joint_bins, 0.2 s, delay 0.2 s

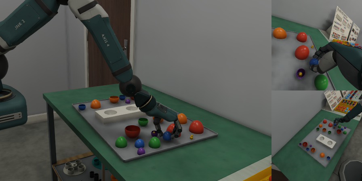R joints 38 40 112 -15 21, 540 -343 34, 24 8 -97, 58 -81 8, 26, tips 16 26 124, 24 66 125, 7 67 125. Torso joints 599. Base. Camera -111 -878 440, 65 71 -28, 75 -67 3

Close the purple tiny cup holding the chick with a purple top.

128 129 128 127 128 29 128 128 128 128 128 128 128 128 128 128 128 128 128
